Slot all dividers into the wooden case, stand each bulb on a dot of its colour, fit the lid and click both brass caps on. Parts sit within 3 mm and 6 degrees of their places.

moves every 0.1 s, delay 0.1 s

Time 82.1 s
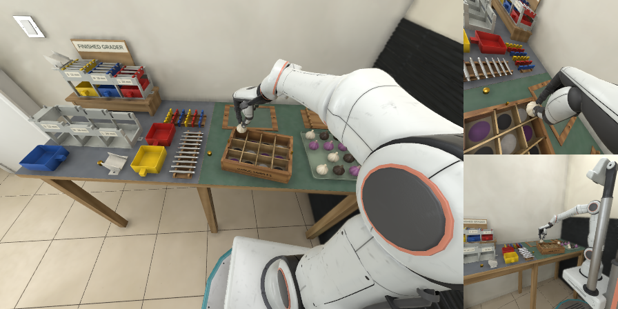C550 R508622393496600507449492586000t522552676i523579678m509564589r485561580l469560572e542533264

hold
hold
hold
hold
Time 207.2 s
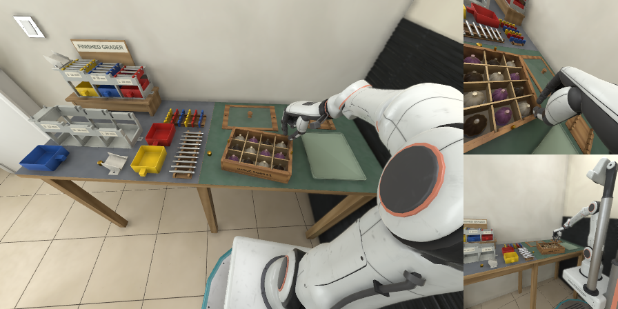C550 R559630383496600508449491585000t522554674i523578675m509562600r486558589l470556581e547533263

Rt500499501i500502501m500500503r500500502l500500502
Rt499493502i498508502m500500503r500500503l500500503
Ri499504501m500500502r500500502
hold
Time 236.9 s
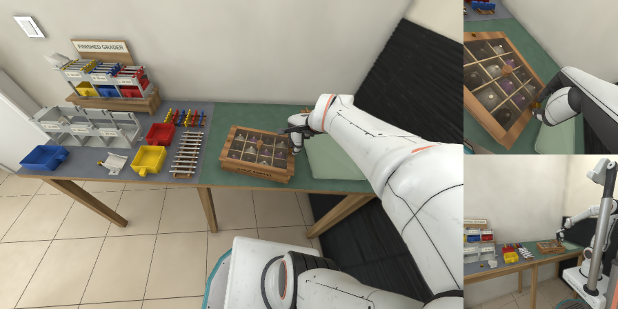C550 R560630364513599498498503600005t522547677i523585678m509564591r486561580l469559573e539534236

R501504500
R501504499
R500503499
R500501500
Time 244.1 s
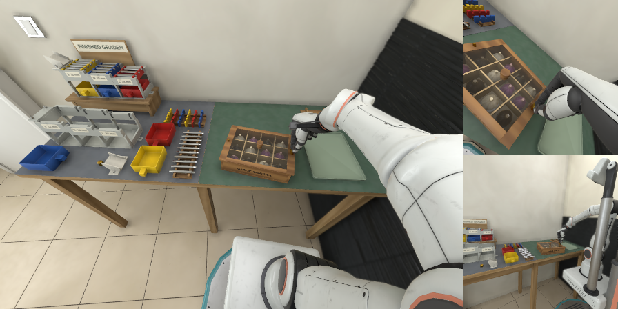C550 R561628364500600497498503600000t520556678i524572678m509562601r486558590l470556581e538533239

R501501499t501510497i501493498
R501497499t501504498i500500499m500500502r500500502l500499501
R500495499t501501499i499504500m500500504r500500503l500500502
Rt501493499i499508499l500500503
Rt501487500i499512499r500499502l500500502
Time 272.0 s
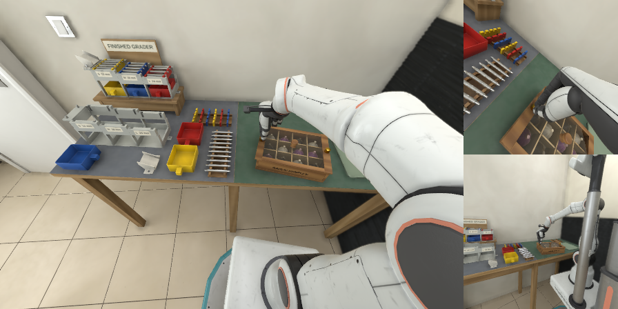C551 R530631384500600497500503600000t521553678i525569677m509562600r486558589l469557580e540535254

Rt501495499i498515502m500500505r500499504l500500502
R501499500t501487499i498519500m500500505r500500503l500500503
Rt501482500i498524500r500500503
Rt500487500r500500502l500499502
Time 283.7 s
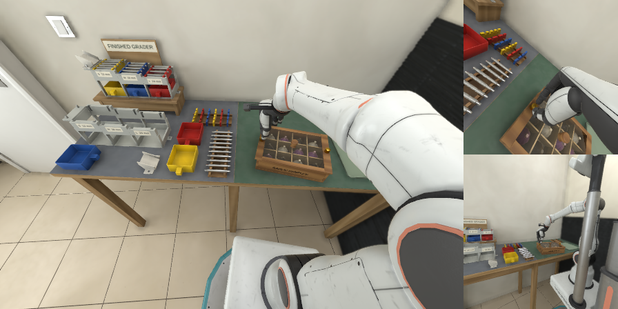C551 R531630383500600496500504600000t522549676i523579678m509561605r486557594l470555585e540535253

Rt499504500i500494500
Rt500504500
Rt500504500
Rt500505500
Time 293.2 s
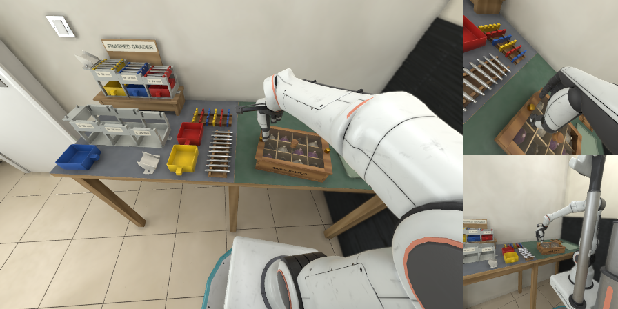C551 R530624383511599499499501600039t521525676i521609678m509562605r486557592l470555583e541535249

R499460475
R499465467r500500501
R499470466
R499474469
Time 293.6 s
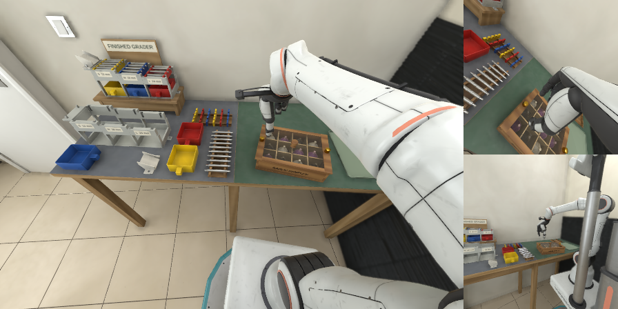C551 R530607372511599500499500600045t521521676i522612678m509562606r486557594l469556585e543538235

R499482478
R499489487
R500496494
R501499498
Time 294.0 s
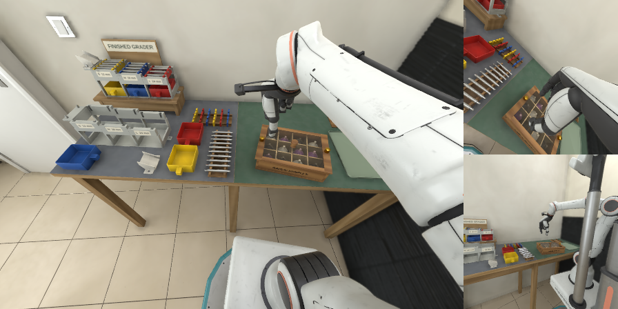C551 R529600364511599499499501600045t521521676i522612678m509562606r486557594l469556585e544539229

hold
hold
R507503500t500504500i500497500
R515506501t500509500i500492500
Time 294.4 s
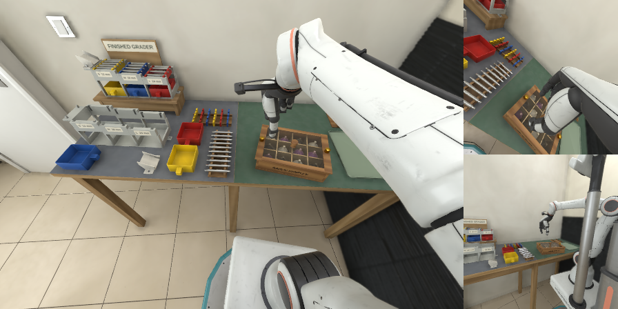C551 R529600364511599499499502600045t521521676i522612678m509562606r486557594l469556585e544539229

R528511501t500513500i500488500
R539515501t500506500i500493500
R545518501500501499500t500503500m500500499r500500499l501500499
R547519502t500499500i500498500m500499500r501500500l501500500
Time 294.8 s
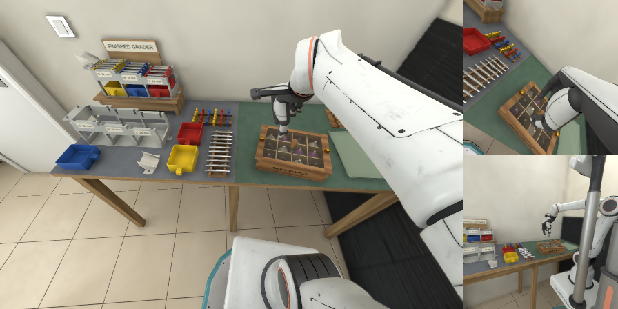C551 R542605364511599498499502600029t521532676i522601678m509562606r486557594l469556585e539539229

R547519502500500499500t500503500i500496500r501500500
R548519501t500499500i500499500r500500501
R547519501t500505499i500496499m500500499r499500499l500500499
R547519502t500501500i499499500m500501500r499500500l500499500
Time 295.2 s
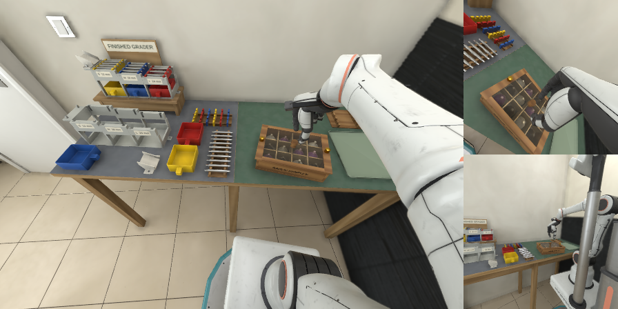C551 R563614365511599498499502600027t521532676i522599678m509561605r486557594l470556585e533538235

R547519502t500502500i499498500l500500499
R548519502t500505499i500495499m500500498r500501498l500500498
R546518501500500499500t500501500i500499500m500500501r500500501l500500501
R540516501t500501500i500498500m499500500r500500501l500500501
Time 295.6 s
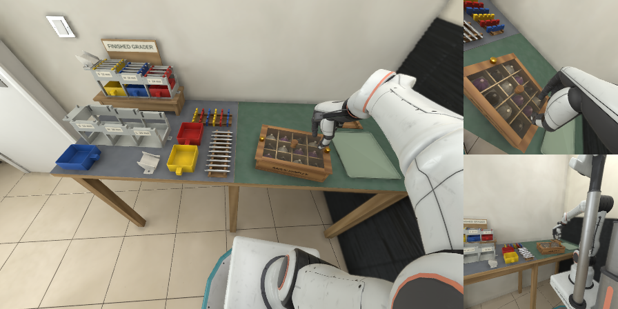C551 R584622366511599498499502600020t521537676i522595677m509562604r486557592l470556583e534536246

R530512501t500504500i500495500m500500498r500500498l501501498
R519508501t500499500i500501500m500500501r500501500l501500500
R509503500500500498500r500500501
Rt500497501
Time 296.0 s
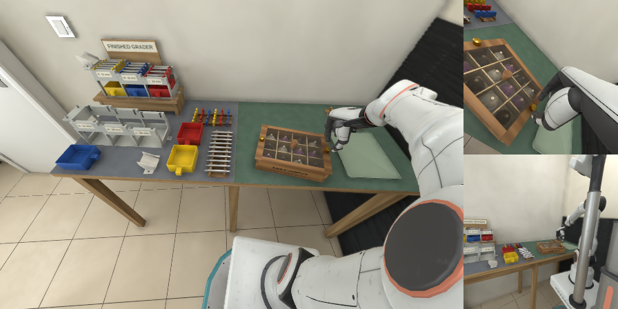C551 R595627366511599498499502600019t521537676i522595678m509561604r486558593l470556583e537535252

hold
hold
hold
R500499500
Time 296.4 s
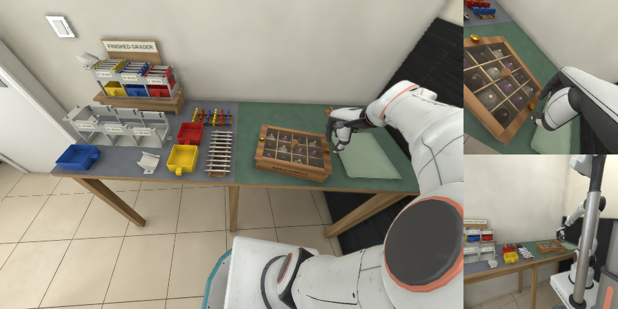C551 R595627366513599498499502600023t521535677i522597678m509562606r486557594l470555584e537535252

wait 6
Rt500499500i500502501
Rt500489502i501512503m499498511
Rt500477503i503524503m497516544
Rt500462500i507539500m496553565
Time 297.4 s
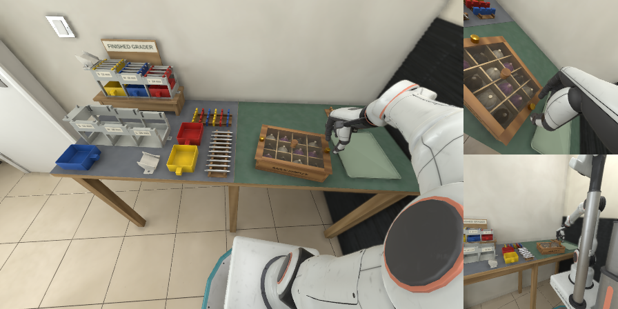C551 R595627366513599498499502600040t521524679i523610681m508561624r486557594l470555584e537535252

Rt501462497i507531499m499580555
Rt501473496i508520497m503568525
Rt500487497i506511497
Rm502514500
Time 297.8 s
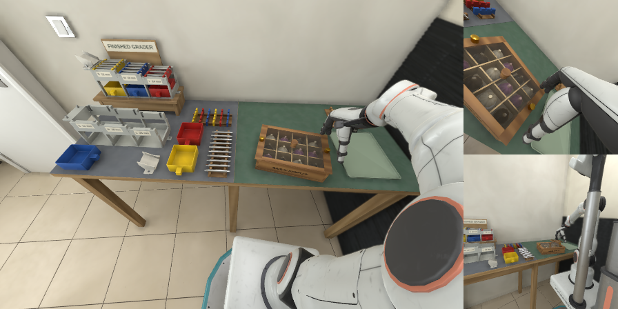C551 R595627366513599498499502600135t522486676i532641679m509644678r486557594l470555584e537535252

Rm500505500
Rt500506502i500501500m500498500
R500500500500498501500t500512502i500494500m500490500
R501500500500494501500t500515501i500490500m500489500
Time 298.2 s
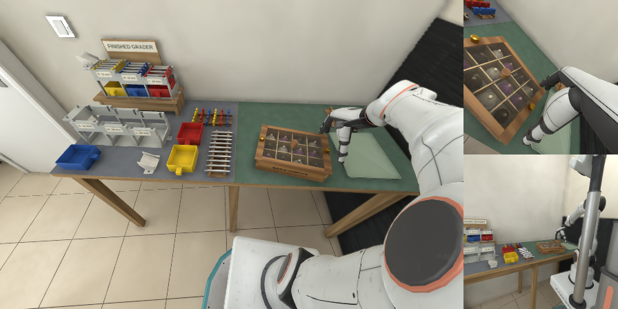C551 R595627366512599498498502600131t522491677i534643679m509644678r486557594l470555584e537535252

R502499501500490502500i500490500m500489500
R502499501501488502500t500508499i500490499m500489499
R502500501501488502500t500510500i500489500m500488500
R502500501500488502500t500512500i500489500m500488500
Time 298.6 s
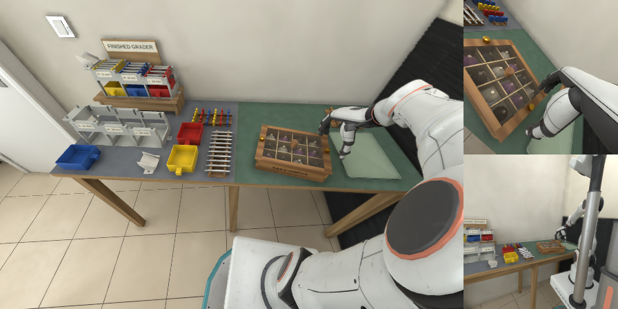C551 R596627367510599501481501598102t522505677i534628678m509629678r486557594l470555584e540535256

R502500501500488503500t500512500i500488500m500488500
R502500501500488503500t500510500i500489500m500488500
R502500501500488502500t500509500i500489500m500488500
R502500502500488502500t500509500i500488500m500488500
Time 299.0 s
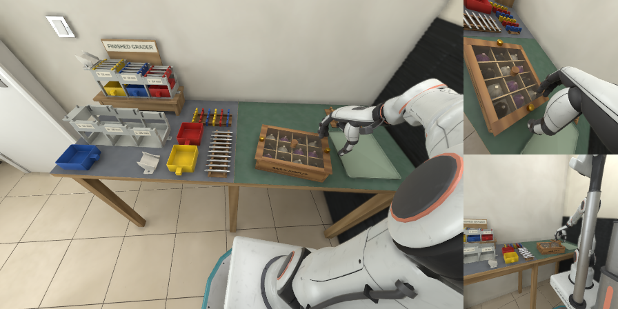C551 R596627368507600503463500593073t522519677i534614678m509613678r486557594l470555584e544535261

R502500501500488503500t500509500i500488500m500488500
R503500501500488503500t500509500i500488500m500488500
R502500501500487503500t500510500i500488500m500488500
R502500502500487502500t500510500i500494500m500495500
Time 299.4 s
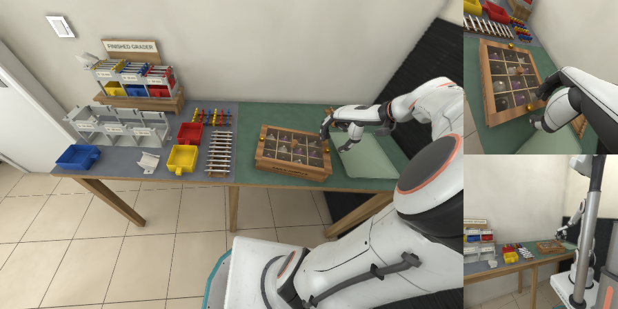C551 R597627369503600504446498584046t522530677i534598678m509597678r486557594l470555584e550537267

R502500501500488502500t500505500i500499500m500499500
R502499501500488503500t500503499i500497499m500497499r500500499l500500499
R502500501500488503500t500501500i500498500m500499500l500501500
R502500502500488502500i500499500l500500501
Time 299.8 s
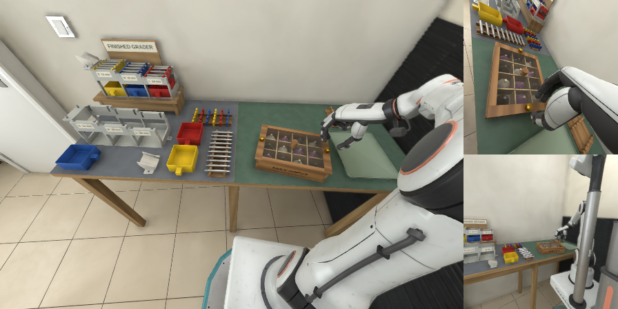C551 R598627369499600505431495572036t522536676i534594678m509594677r486557593l470555584e557539273

R502500502500488502500t500504500i500499500m500499500r500500499l500500499
R502499502500487503500t500503500i500499500m500499500r500500501l500499500
R502500501500488503500t500504499i500498499m500498499r499500500l500500499
R502500501500488502500t499501500i500499500m500500501r500500501l501500501
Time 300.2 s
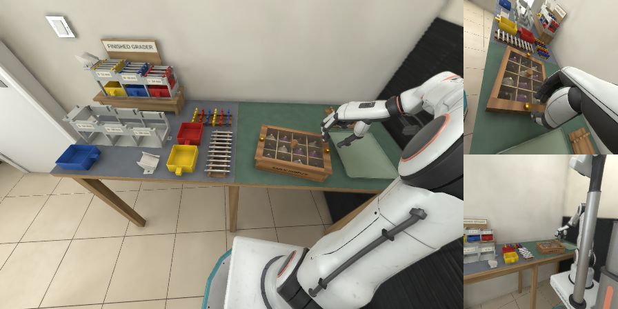C551 R599627370494600505419492558032t522539676i534593678m509593677r486557594l469555584e563542279

R501502501500490502500i500501500
R500504501500494501500
Rm500500499
R499500499m500500499
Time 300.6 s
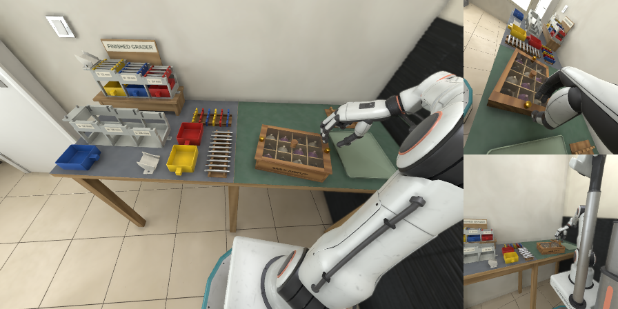C551 R599628371493600505413491549032t521540677i534594678m509593678r486557594l470555585e566544283

Ri500499500
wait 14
R499499499
hold
R499499499
hold
hold
hold
hold
hold
hold
hold
R497503497
R495506495499500500500
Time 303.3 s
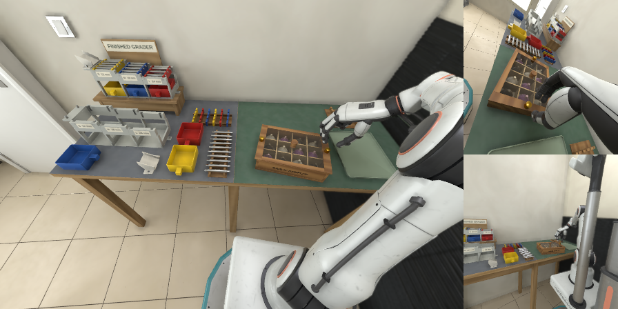C551 R599628371493600505414491550032t521540677i534593678m509593678r486557594l470555585e565543282

R495509494
R495510494500499500500
R496510495
R498509498
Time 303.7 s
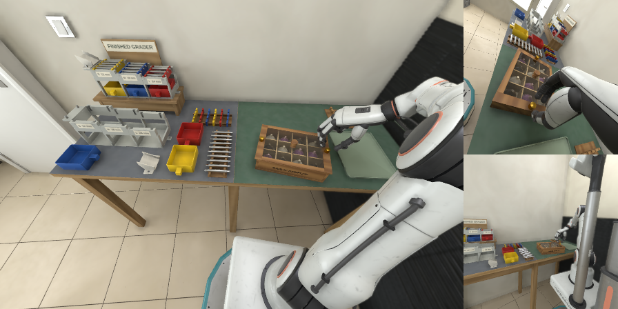C551 R596633368492600504413491549032t521540677i534593678m509593678r486557594l470555585e565543282

R500508499
R500507499
hold
hold
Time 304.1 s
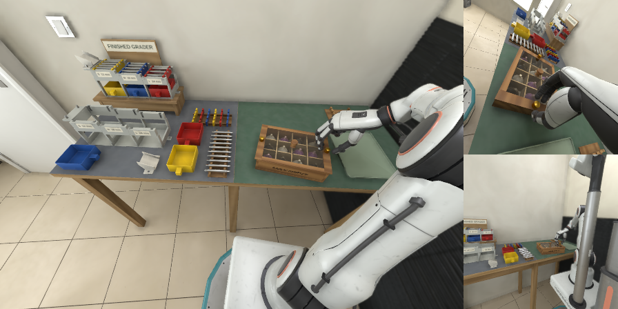C551 R596636368492600504413491549032t521540677i534593678m509593678r486557594l470555585e565543282

hold
Rt500505500i500496500m500496500
hold
Rt500505500i500496500m500496500
Rt500504500i500496500m500501500
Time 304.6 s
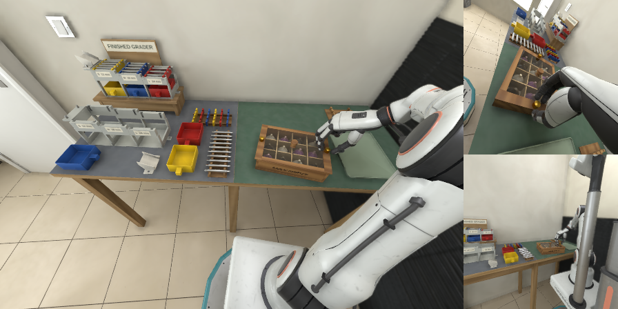C551 R596636368492600504413491549025t521544677i534589678m509591678r486557594l470555585e565543282

Rt500504500i500496500m500501500
Rt500504500i500495500
Rt500504500i500495500
Rt500499500i500495500
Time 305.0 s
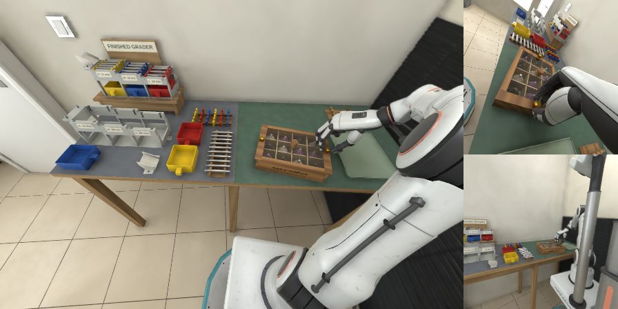C551 R596636368492600504413491549019t521548677i534585678m509592678r486557594l470555585e565543282

Rt500504498i499498499m500498499r500500499l500500499
Rt501510497i499497498m500495498r500500496l500501497
Rt502516495i499494497m500493497l501500496
Ri499493498r500500496l501501496
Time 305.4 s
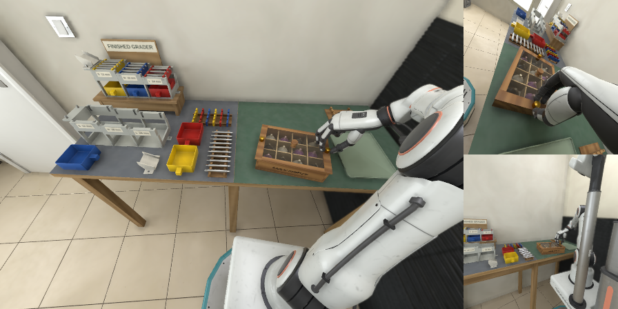C551 R596636368492600504413491549016t521549676i534584678m509588676r486557592l470556583e565543282

Rt502513496r500500496l501501496
Rr500500496
Ri498492497r500501496l500501497
Rr500501496l500501497
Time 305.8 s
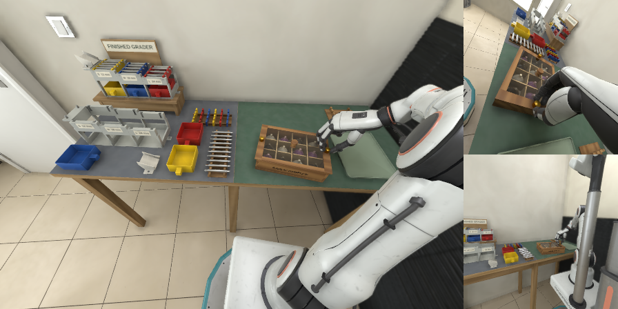C551 R596636368492600504413491549013t521550676i534584678m509584675r486557587l470557578e565543282

hold
R499500500499500500500r499501496l500501497
R499501501496500500500
R499501501495500501500
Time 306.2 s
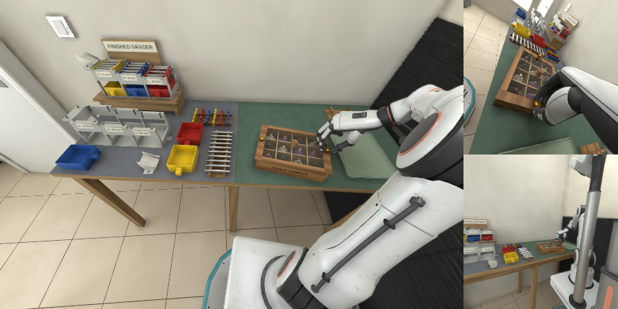C551 R596636368492600503413492549013t521550676i533584678m509584675r486558582l469558574e566544283

R499502501494500501500i499492498r500502498l500501498
R499502501495500500500
hold
Rr499502499
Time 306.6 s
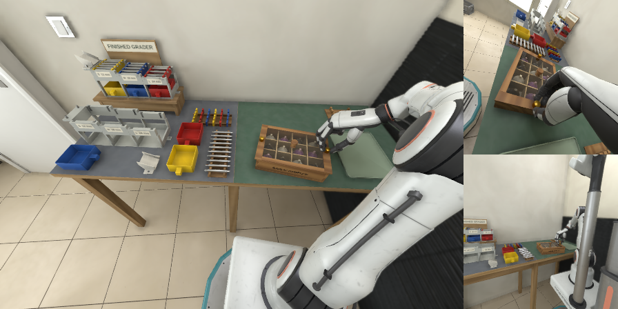C551 R596636368491599496413494550013t521550676i534584678m509584675r486560580l469559572e567545286

R499503499
hold
hold
R499503500497499500500
R499503500495499501500
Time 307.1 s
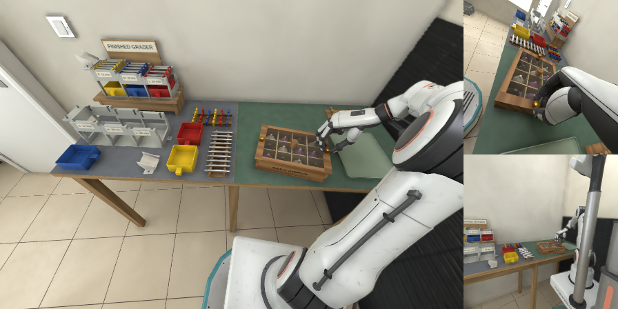C551 R596636369490599494413494549013t521550676i534584678m509584675r485561579l469560572e568546287

R499503501494499501500
R499503501494499500500
hold
R499503499498500500500
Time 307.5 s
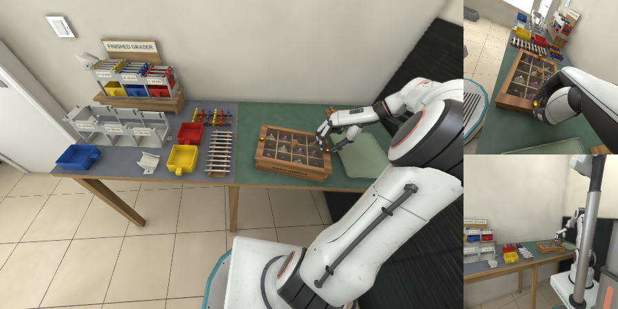C551 R596636369489599488413496549012t521550676i534583678m509584674r485561579l469560572e569548290

hold
hold
R500503499496500500500
R500503500494500500500
